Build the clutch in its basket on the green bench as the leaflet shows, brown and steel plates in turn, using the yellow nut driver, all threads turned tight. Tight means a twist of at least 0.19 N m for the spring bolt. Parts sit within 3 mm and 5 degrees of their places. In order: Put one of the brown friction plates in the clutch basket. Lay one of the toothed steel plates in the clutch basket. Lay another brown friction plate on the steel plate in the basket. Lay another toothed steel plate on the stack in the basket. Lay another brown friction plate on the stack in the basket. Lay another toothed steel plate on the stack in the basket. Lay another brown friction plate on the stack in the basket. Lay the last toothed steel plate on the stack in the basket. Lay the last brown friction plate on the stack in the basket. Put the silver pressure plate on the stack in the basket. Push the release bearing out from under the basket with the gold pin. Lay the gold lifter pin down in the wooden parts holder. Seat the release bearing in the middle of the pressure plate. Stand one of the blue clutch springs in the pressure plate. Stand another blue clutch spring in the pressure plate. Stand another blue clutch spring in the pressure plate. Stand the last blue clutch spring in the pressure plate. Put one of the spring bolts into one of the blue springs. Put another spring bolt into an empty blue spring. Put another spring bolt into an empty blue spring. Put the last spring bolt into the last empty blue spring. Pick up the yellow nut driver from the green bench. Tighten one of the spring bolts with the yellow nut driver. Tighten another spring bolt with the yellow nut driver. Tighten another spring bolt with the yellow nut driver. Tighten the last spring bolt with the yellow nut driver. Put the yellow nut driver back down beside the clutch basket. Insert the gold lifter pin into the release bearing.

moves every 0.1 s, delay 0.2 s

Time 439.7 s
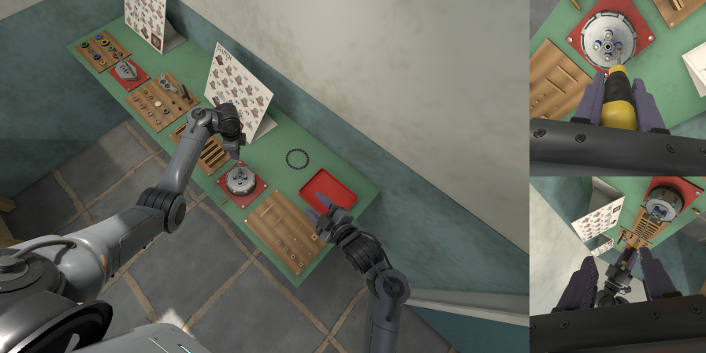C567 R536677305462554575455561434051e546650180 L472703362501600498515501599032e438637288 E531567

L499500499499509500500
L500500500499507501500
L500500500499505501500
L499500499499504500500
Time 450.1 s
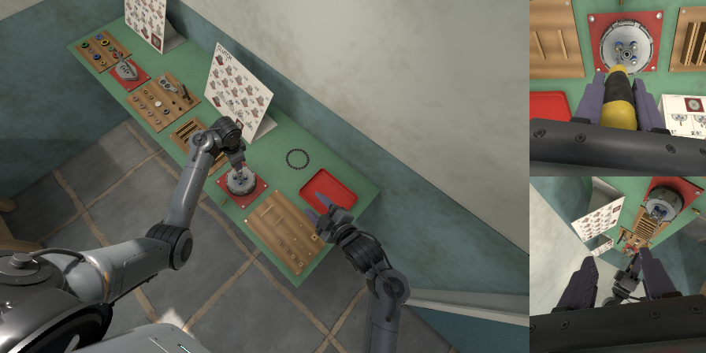C567 R536677305462554575455561434051e546651180 L472703349501600499467501594032e443645271 E531567

L500500499500557500500e500496509
L500500499500557500500e499498503
L500500499501557500500e499500499
L499500499500556499500e499501498
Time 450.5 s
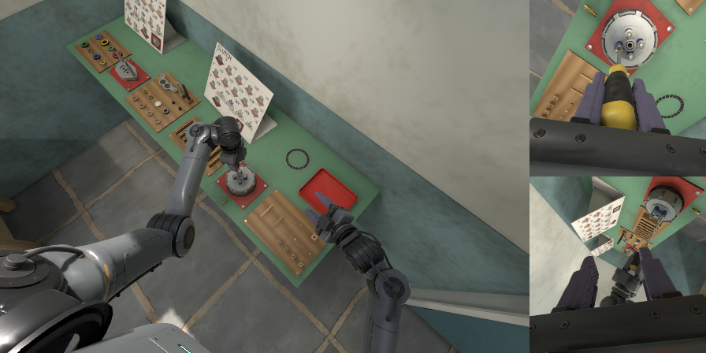C567 R536677305462554575455561434051e546650180 L472703349500600498550502586032e443643275 E531567

L499500499500554500500e498501498
L500500499501543500500
L499500500500529499500e500501499
L500499500500515499500
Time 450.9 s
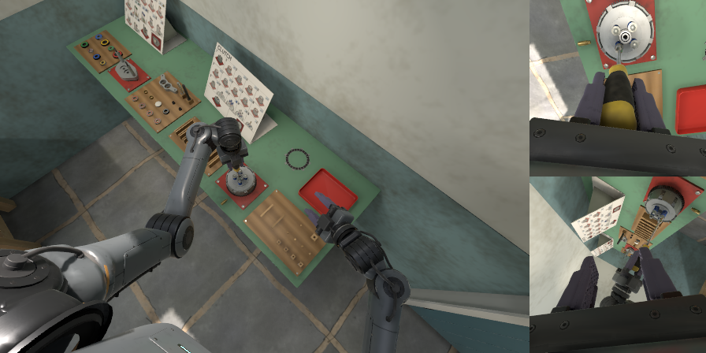C567 R536677305462554575455561434051e546650180 L472703348498600499598502522032e442644275 E531567

hold
hold
L500499501
hold
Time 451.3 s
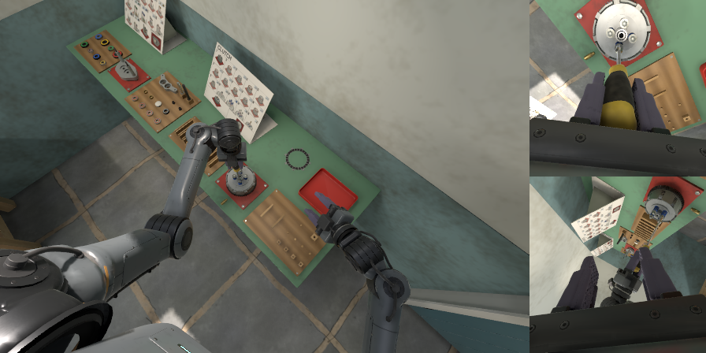C567 R536677305462554575455561434051e546650180 L472703348499600500600501503032e442644274 E531567

L501498501500498500500
L501497501500495500500
L500495501499491499500
L500495501500485499500
